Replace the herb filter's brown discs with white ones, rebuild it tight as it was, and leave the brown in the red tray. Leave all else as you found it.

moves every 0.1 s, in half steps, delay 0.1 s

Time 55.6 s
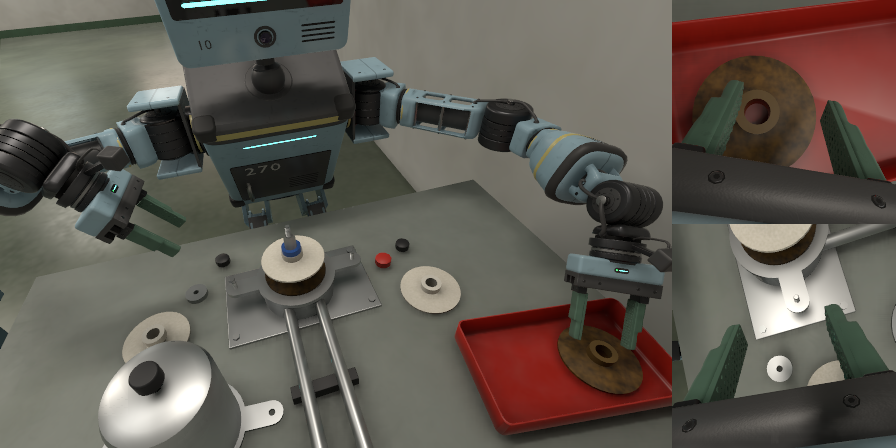C541 R432593351560579513521500402062e337580375 L596627321482577438404500529062e593586433

L389468539500526500500
L383472541501526502500
L381472542501526502500
L383474541500526500500
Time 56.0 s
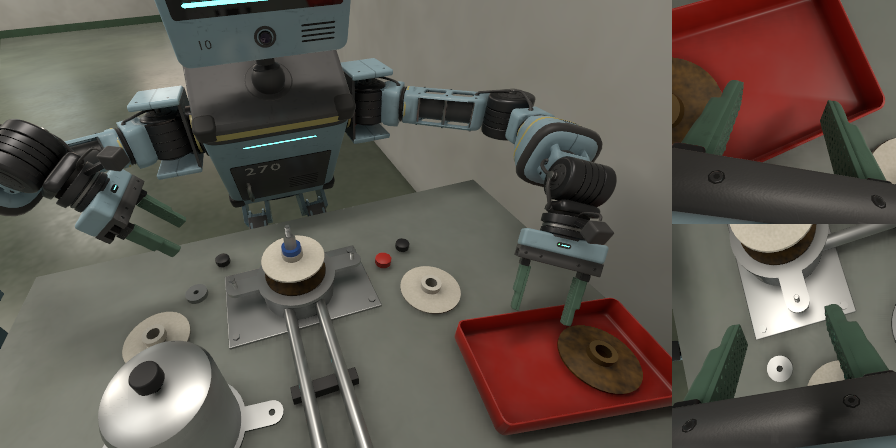C541 R432593351560579513521500402062e337580375 L572620330470577443411500546062e596584438

L383476541500528500500e500488500
L381478542501528502500e497486492
L381480542501526502500e494484489
L383480541500526500500
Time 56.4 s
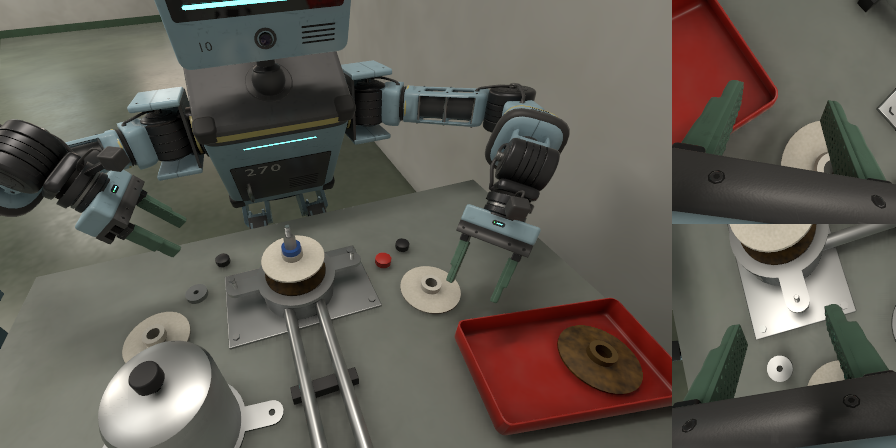C541 R432593351560579513521500402062e337581375 L546615339460577450422500563062e596581438

L383480541500528500500
L383482541501526502500
L383482541501526502500
L383486541500526500500e474482455
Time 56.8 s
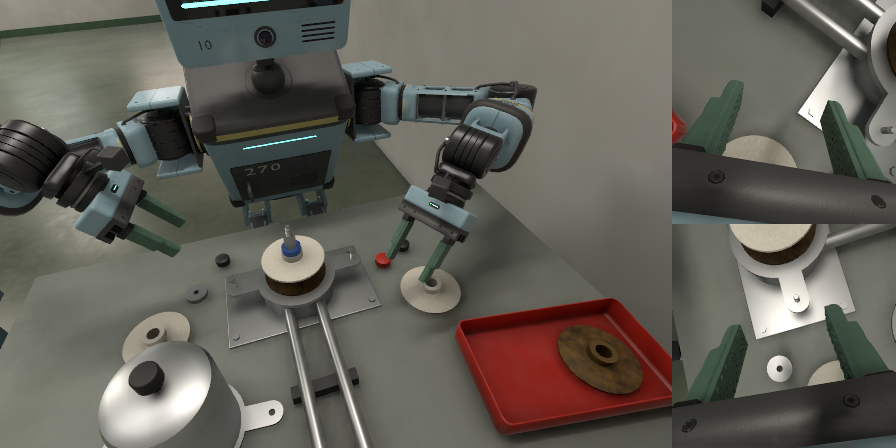C541 R432593351560579513521500402062e337580375 L520611348451577459436500577062e592579431

L383486541500526500500e470478450
L382488539500526500500
L385492537500524500500
L398494531500522500500
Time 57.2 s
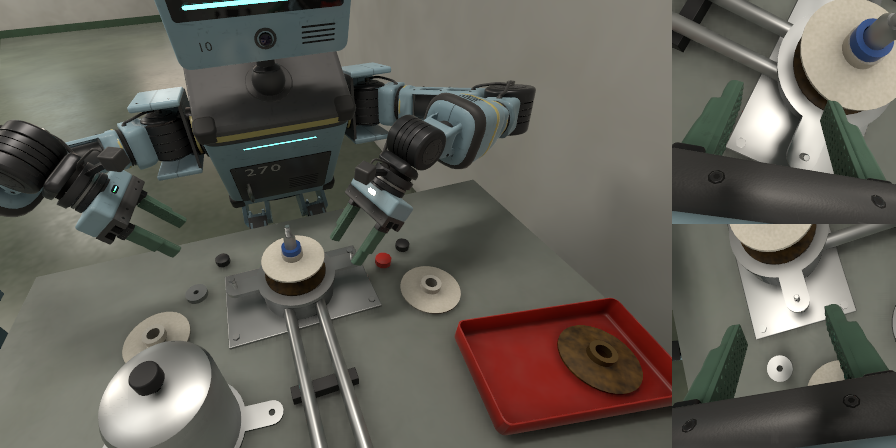C541 R432593351560579513521500402062e337581375 L494608356444577469452500588062e584575419

L415504524501518502500
L439516509501510502500
L460524497500504500500
L475526494e481502482
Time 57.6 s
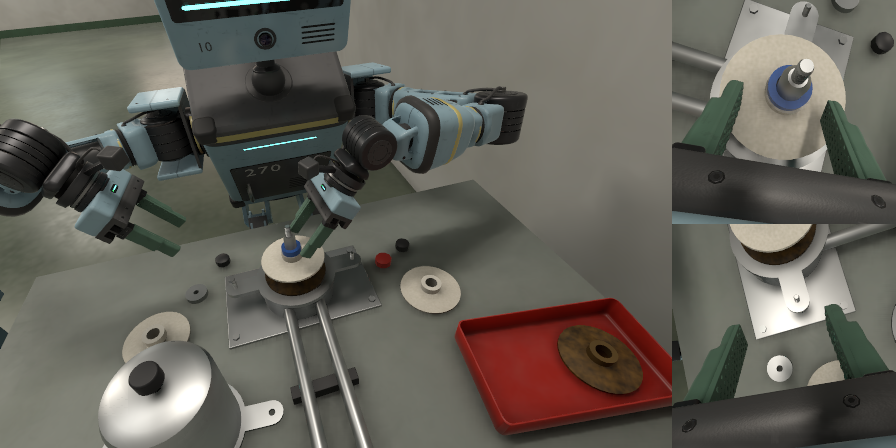C541 R432593351560579513521500402062e337581375 L476610360441577476462500593062e577575410

L482522493
L489512496
hold
hold
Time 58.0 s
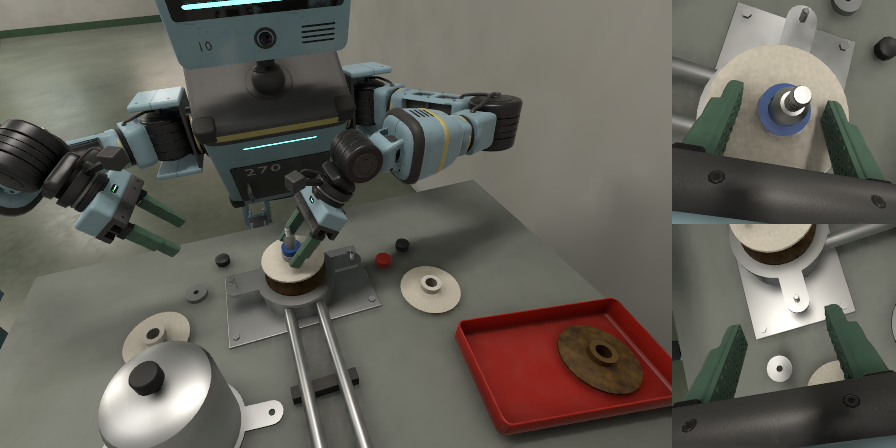C541 R432593351560579513521500402062e337581375 L474613359441577476462500593062e575575408

hold
R500500500500500500494 L501500502500500500460
L500500500500500500460
L500500500500500500460
L500500500500500500460
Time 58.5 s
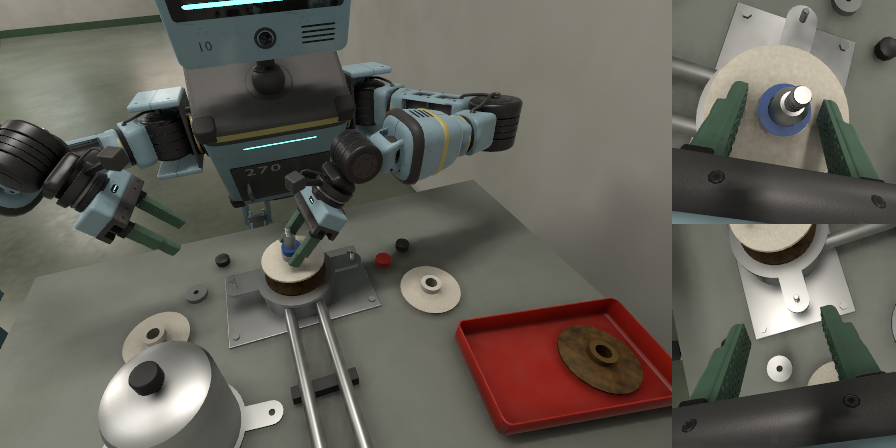C541 R432593351560579513521500402056e337581375 L474613359441577476462500593041e575575408

L500500500500500500490
L500500500500500500490
R510502503 L500486500500500500490
R525508506 L500462500
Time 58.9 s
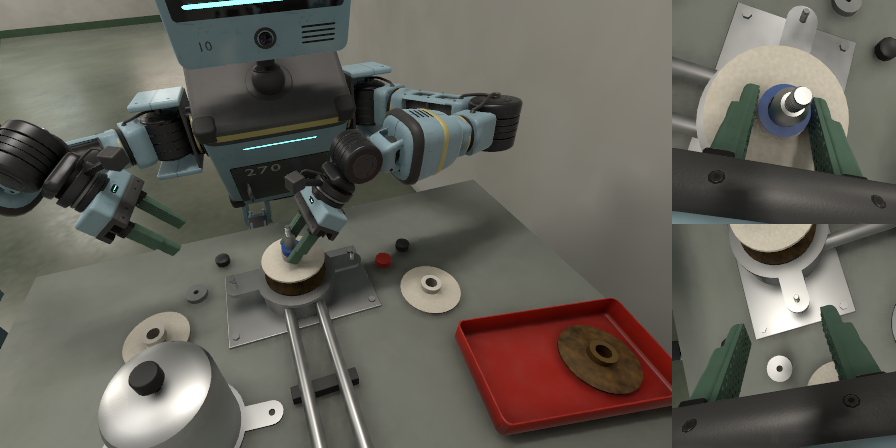C541 R433593351560579513521500402056e337581375 L474612359441577476462500593039e575575408

R544516509 L500432500
R565524513500500497500e528498471 L500408500
R580532517 L500400500e488450504
R586536518 L503406500e488454504
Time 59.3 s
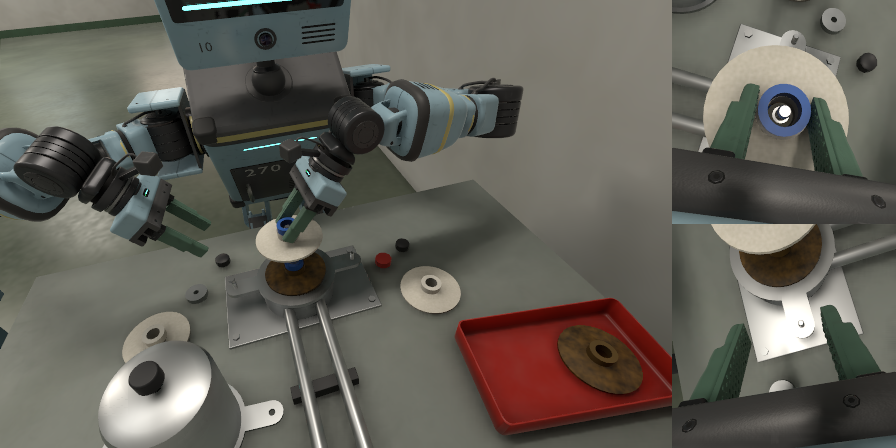C541 R446598353561578513521500402056e344580368 L474594359441577476462500593039e573566409

R589540518500500497500 L512424493e495468506
R589546518 L524454482501502502500e501490504
R583550517500500497500 L542488469e509508506
R574550515 L561518454498504501500
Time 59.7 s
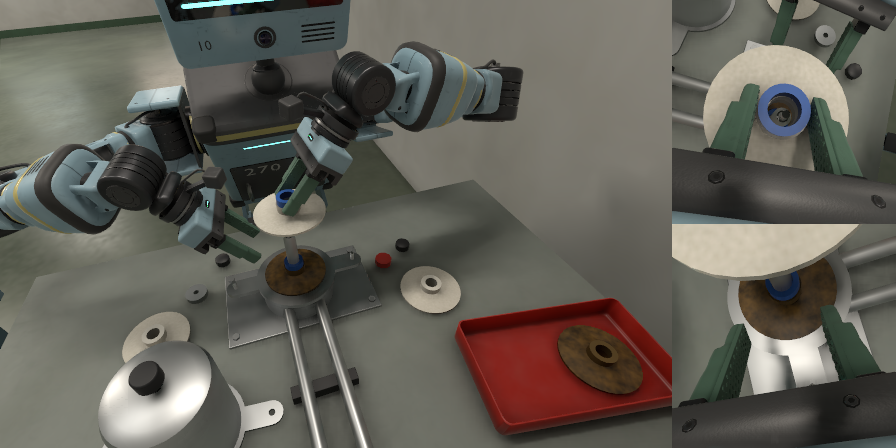C541 R465608357562577514521500402056e357582359 L479584355440577477463499593039e573563410

R560548513 L575544443498504501500
R543542510 L580566440500504500500
R528532507 L580580440500504500500
R518524504 L577586442499504498500
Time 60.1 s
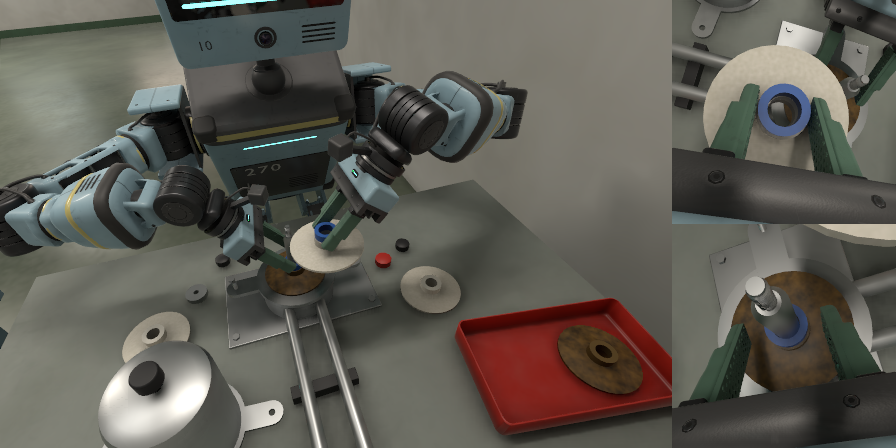C541 R476617360563577514521500402056e366586355 L496597343439576479467499594039e578575411

R511514502 L573590445499504498500
R506506501 L570594447
L565600451500502500500e498546494
L559602455500504500500
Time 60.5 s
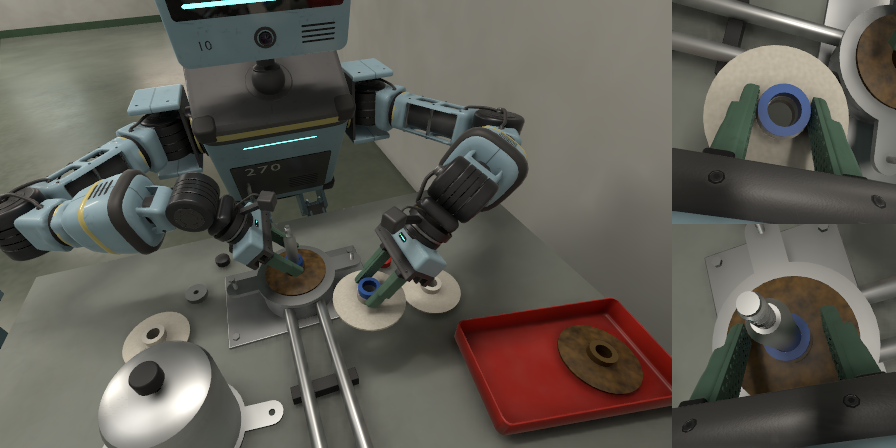C541 R477619360563577514521500402056e367587355 L512618331439577480469500595039e579586411

L546594465
L529580478
L513560490499500498500
L503538498
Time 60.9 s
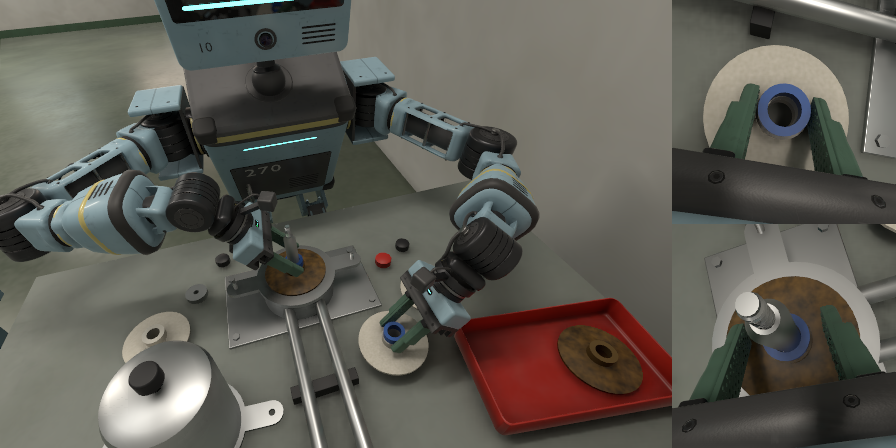C541 R477619360563577514521500402056e367587355 L519637326439577481471500596039e577595410

L500520500
hold
hold
R500500500500500500460 L500500500500500500523
R500500500500500500460
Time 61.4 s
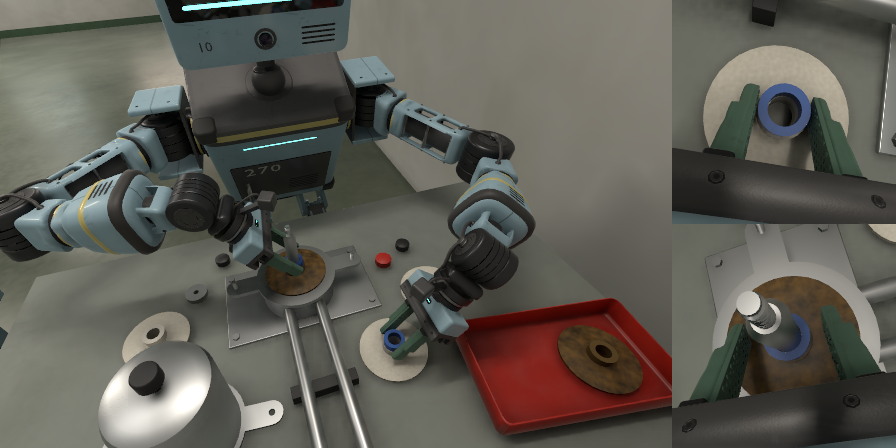C541 R477619360563577514521500402056e367587355 L519638326439577481471500596041e577596410

R500500500500500500460
R500500500500500500460 L500500500
R500500500500500500490
R500500500500500500490
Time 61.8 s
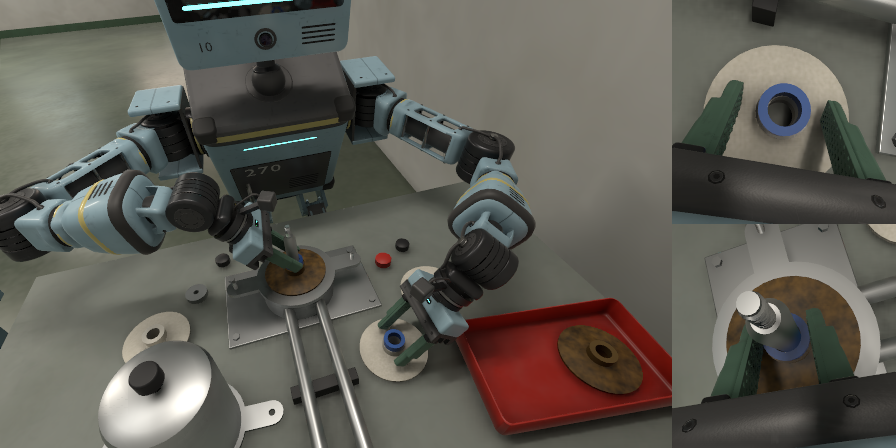C541 R477619360563577514521500402035e367587355 L519638326439577481471500596062e577596410

R500496500500500500490 L500496500
R500476500 L500478500
R500452500 L498458501
R500426500 L490448513
R500412500 L476450528500498500500
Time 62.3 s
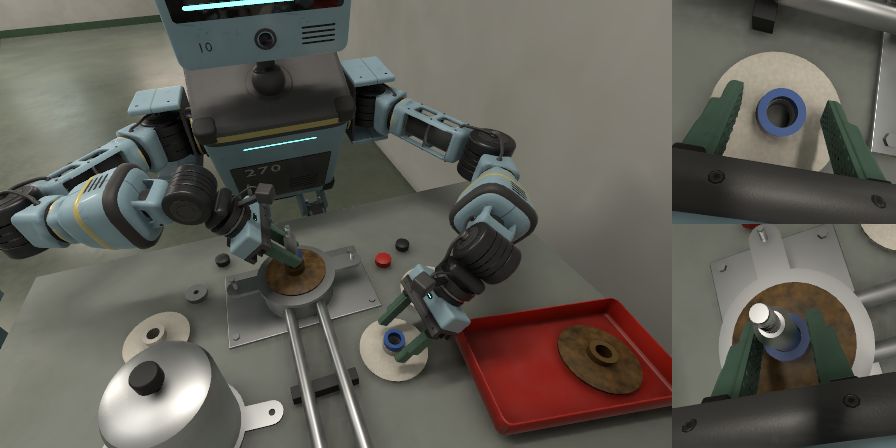C541 R477611360563577514521500402035e368583354 L519632326439577481471500596062e578593410

R500408500e510454500 L457448550500496500500
R500416500e508454501 L437446570500496500500
R494440499 L424450582500496500500
R484468495500498500500 L418462584502494499500
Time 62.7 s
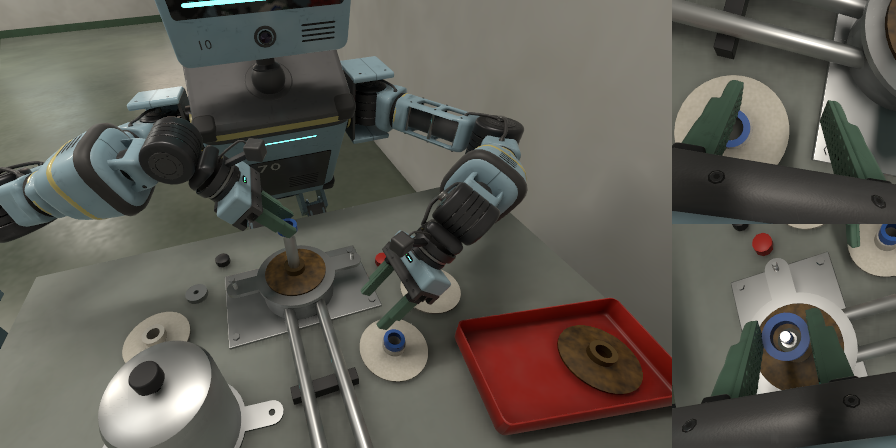C541 R477592360563577513521500402035e370574355 L508620338439577479468501595062e582586416

R461496482500496500500 L413470583501494502500
R438516471500494500500 L409478579501494502500e499470498
R418534464502490499500 L414494565e485474484
R406546461500488500500 L422508546500498500500e475484474
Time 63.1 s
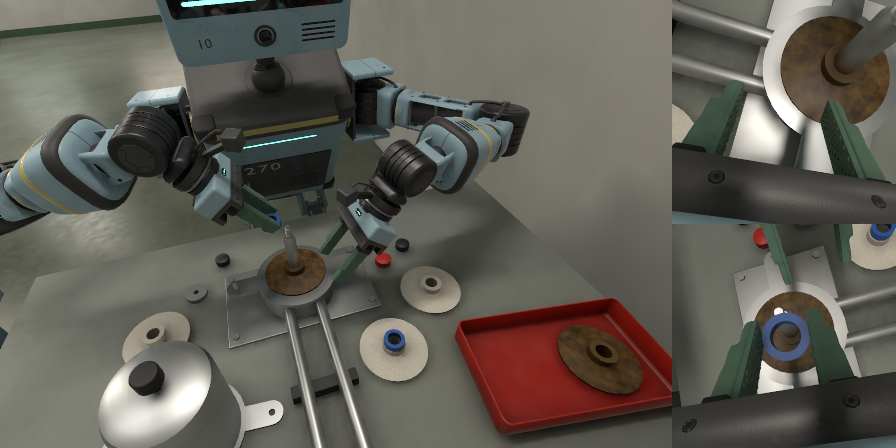C541 R467593356562577516525500403035e360579358 L488615356440577476464500593062e582580415

R402554459500488500500 L438524521500498500500
R402560459500488500500 L454536502
R402562459500488500500e441524545 L468536494
R403562458500490500500 L480526493
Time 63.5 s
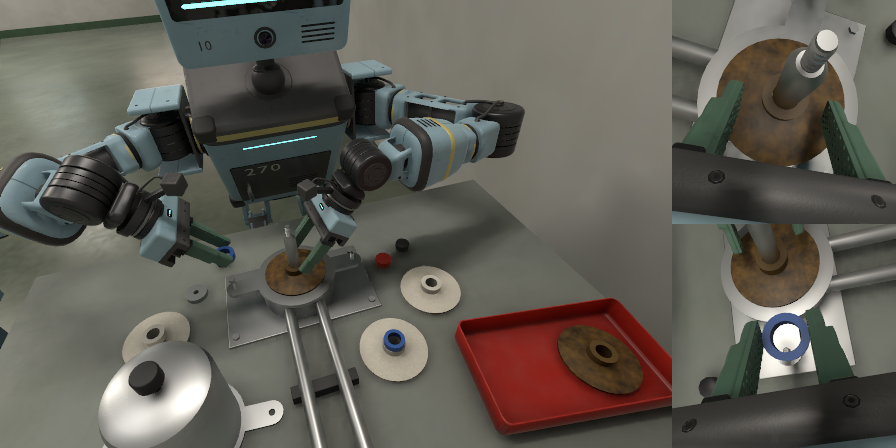C541 R445605347561576522534500406035e345587368 L476620360441577476463500593062e576581409

R403562461498490501500 L489514496
R407564463500488503500
R412564463501488502500
R422560466500490500500 L502500499
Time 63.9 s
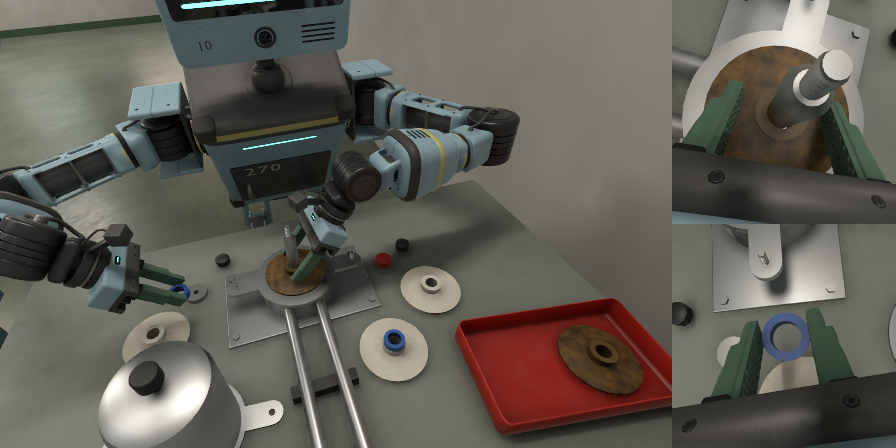C541 R424619338559576527541500409035e337591375 L474623359441577476463500593062e575582408

R441548475498494501500
R462534486498496501500
R484518495
R496506498
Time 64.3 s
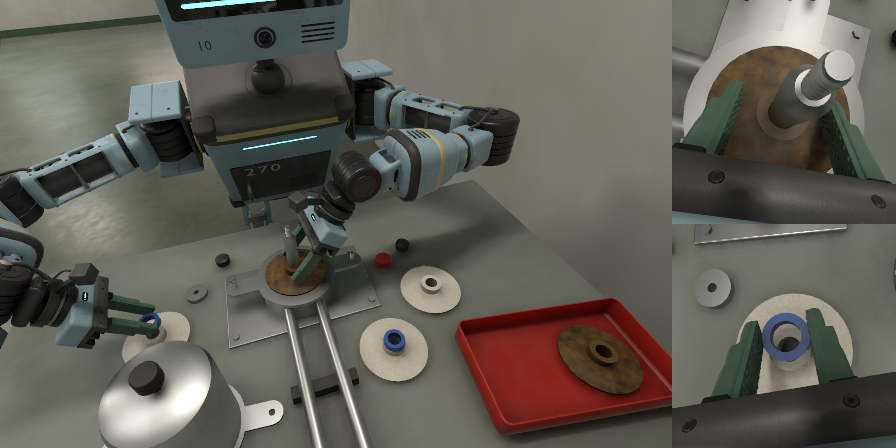C541 R413628333557576529545500411035e335593378 L474623359441577476463500593062e575582408

hold
hold
hold
L500500500500500500460
L500500500500500500460
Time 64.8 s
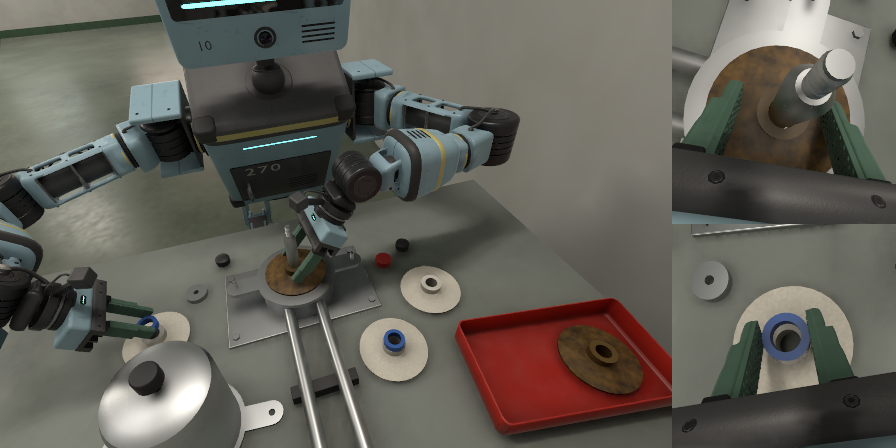C541 R413628333557577529545500411035e335593378 L474623359441577476463500593053e575582408

L500500500500500500460
L500500500500500500460
L500500500500500500490
L500500500500500500490
R500502500 L500496500500500500490
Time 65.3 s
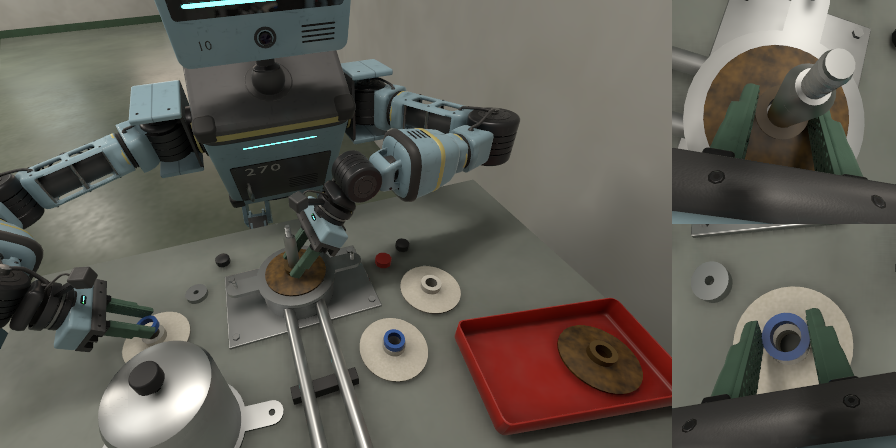C541 R413628333557577529545500411035e335593378 L474623359441577476463500593039e575582408

R498514501 L500474500
R497528502 L500446500
R497528502 L500420500
R498520501 L500402500e494446502
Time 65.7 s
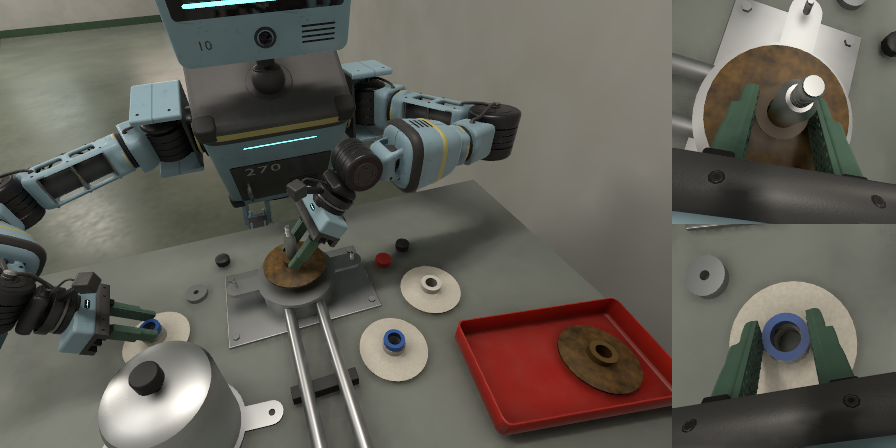C541 R413632334557576529545500411035e335594378 L474612359441577476463500593039e575578408

R500510500 L500394500
L500396500
L503418500
L508440497
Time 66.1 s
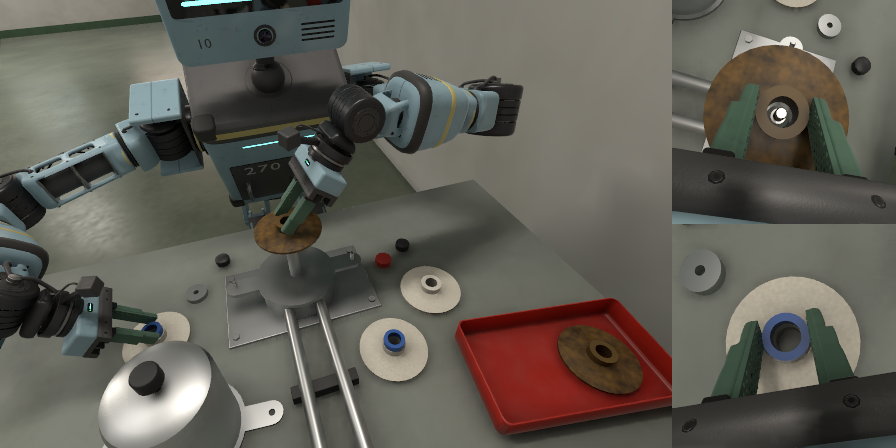C541 R413633334557577529545500411035e335594378 L474590359441577476462500593039e573567409

L529464486500496500500
L556484471500492500500
L584506459501488502500
L603522450501486502500e544524539
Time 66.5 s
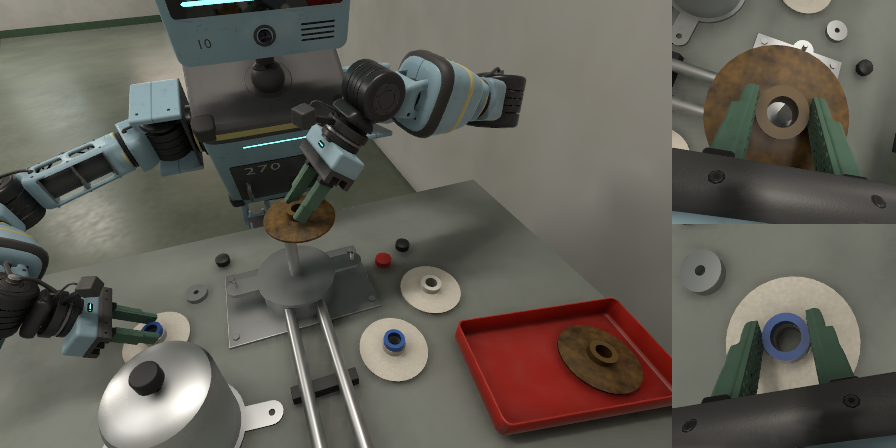C541 R413633334557577529545500411035e335594378 L486587353442577473458500591039e577568412

L612534446500486500500
L612538446499486498500
L612542446500484500500
L612544446500484500500
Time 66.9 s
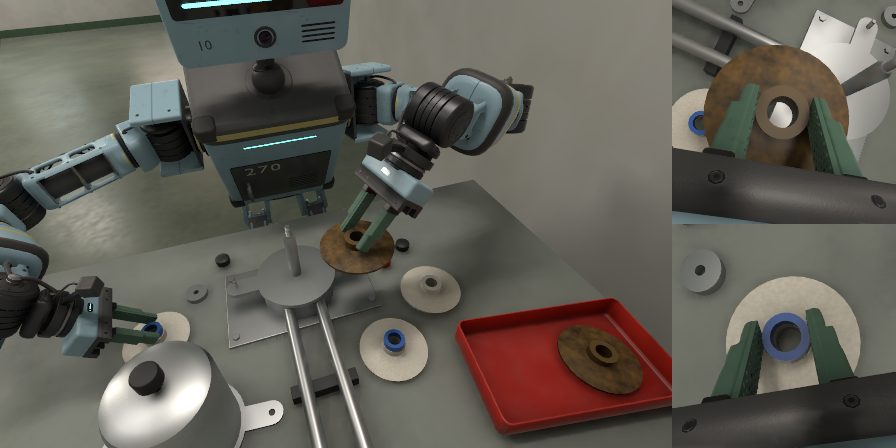C541 R413633334557577529545500411035e335594378 L510595342445577467448499585039e585574420

L612546446500486500500
L610546447499486498500
L610548447499484498500
L610548447500484500500e505518506
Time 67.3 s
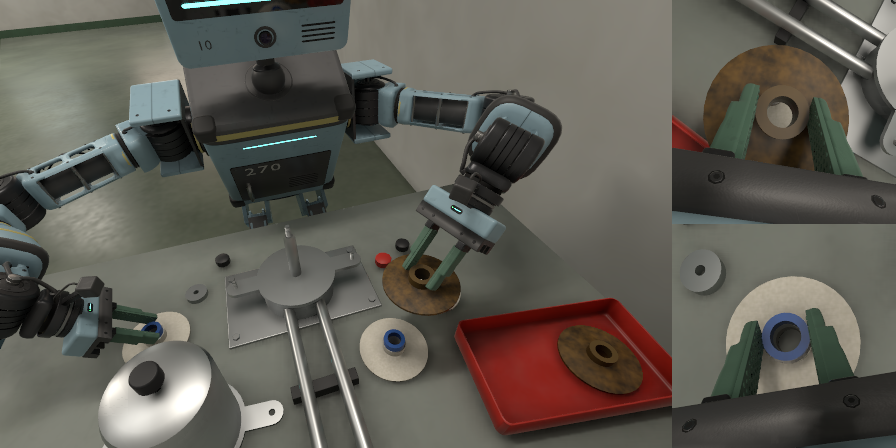C541 R413633334557577529545500411035e335594378 L535605330449577461439500579039e588581423

Re498496501 L609550448500486500500
L606550448499486498500
L603548450499486498500
L595546453500486500500
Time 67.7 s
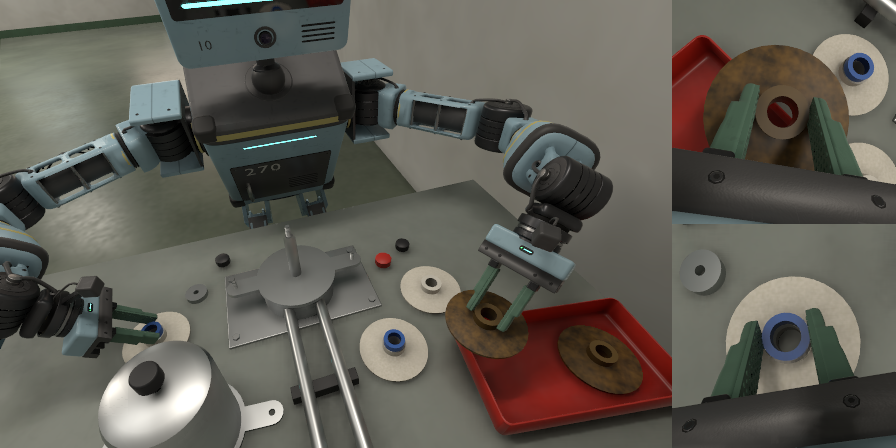C541 R413633334557577529545500411035e335594378 L559617319453577456431500572039e586585420

L572536463500488500500
L546524475
L523510488499496498500
hold
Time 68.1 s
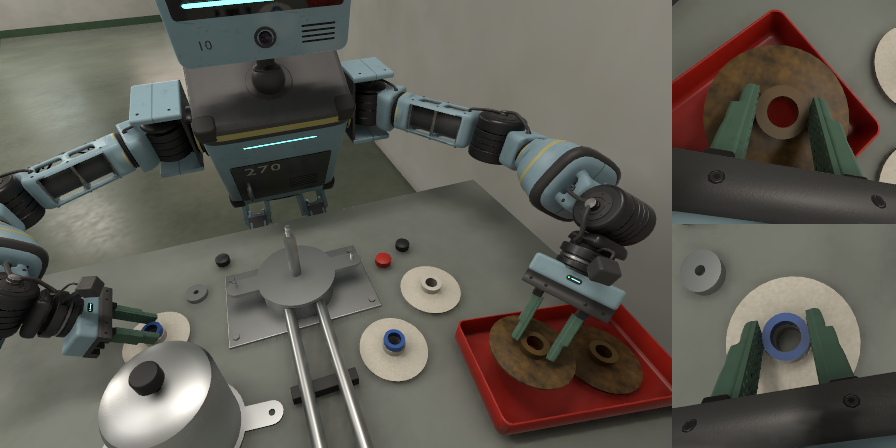C541 R413633334557577529545500411035e335594378 L570622314456577453427500568039e583587416

hold
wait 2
L500500500
R500502500500500500518 L500512500
L500534500
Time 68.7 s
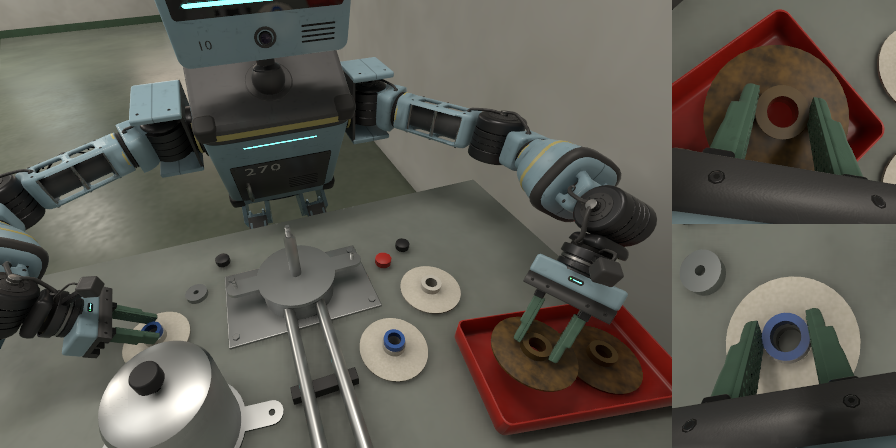C541 R413633334557577529545500411037e335594378 L570623314457577453427500568039e583588416

R500500500 L499552498
L500562500
R500506500 L500554500
R500520500 L500536500
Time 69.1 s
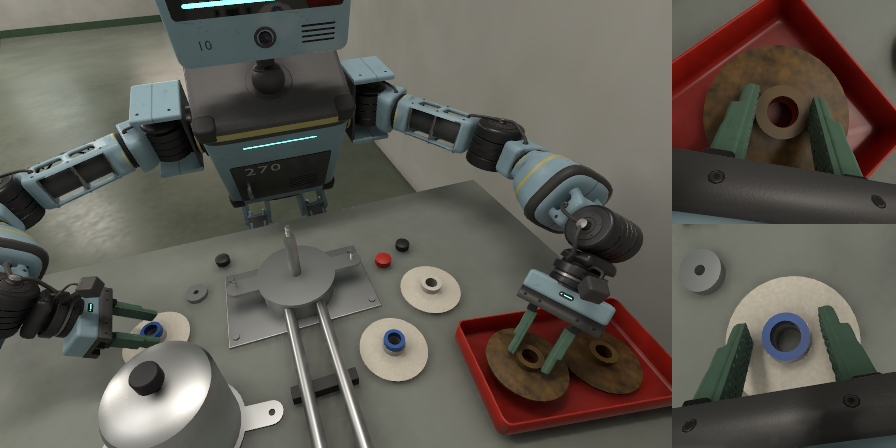C541 R413634334557577529545500411053e335594378 L570635314456577453427500568039e583594416

R500522500 L500518500
L500506500
R500502500
hold
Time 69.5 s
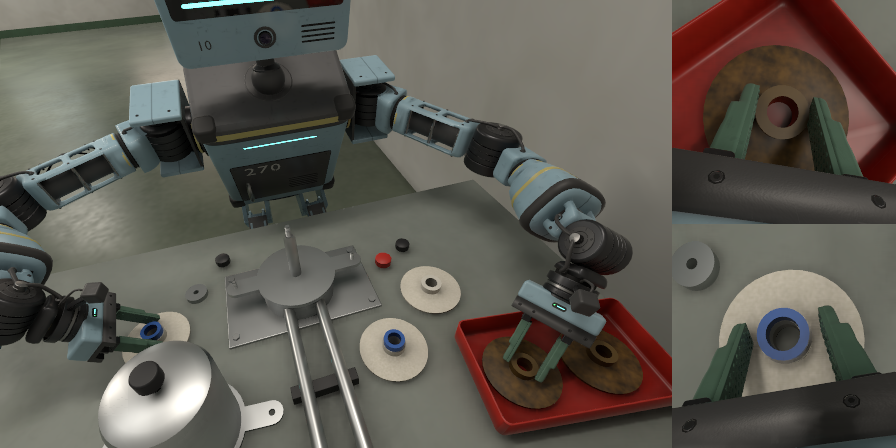C541 R413637334557577529545500411053e335595378 L570637314456577453427500568039e582595416

hold
R500500500500500500460 L500504500500500500523
R500500500500500500460
R500500500500500500460
R500500500500500500490 L500498500
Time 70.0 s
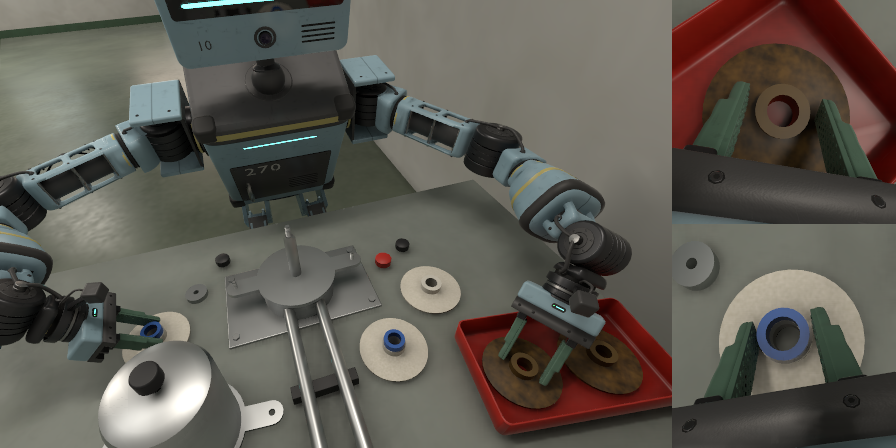C541 R413637333557577529545500411039e335595378 L570638314456577453427500568062e582595416

R500488500500500500490 L500486500
R501466502500500500490 L500466500
R514438505500502500500 L492454503500504500500
R531416512500504500500 L478456507500508500500
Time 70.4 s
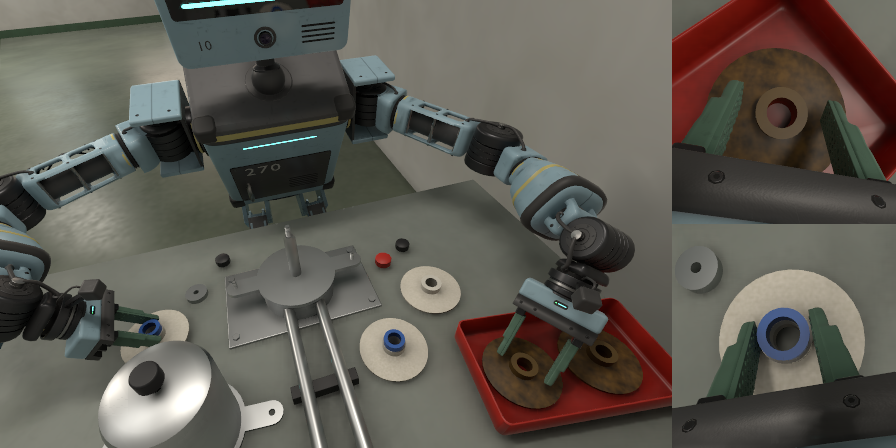C541 R413632334557577529545500411039e335593378 L570633314456577453427500568062e583592416

R550408520500504500500 L451466515500516500500
R566408528500506500500e517474480 L418472524500526500500
R577414532502510499500e524470475 L392482533500534500500
R584420535502510499500 L379490539500540500500
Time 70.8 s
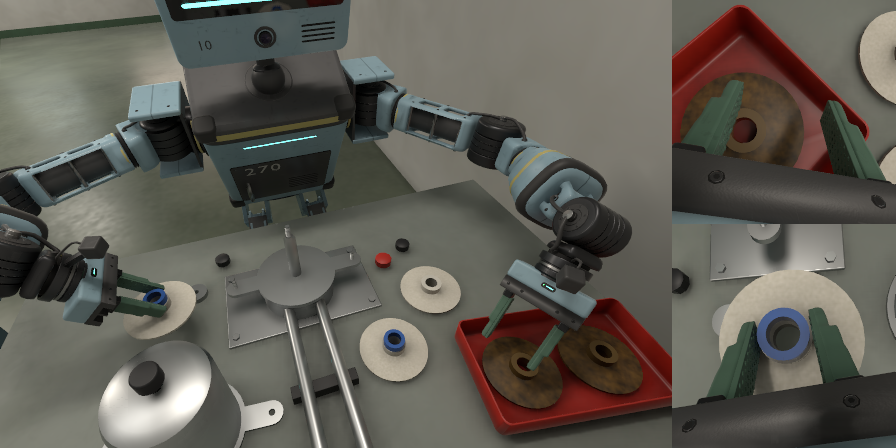C541 R427610340559577526540500408039e339588373 L553625319448577462441500581062e583590417

R588426534500510500500 L379500539500542500500
R592430536500510500500 L385506534501538502500
R594434539500510500500e550466460 L406510528501530502500
R597440539500512500500 L436512521500522500500e489504486
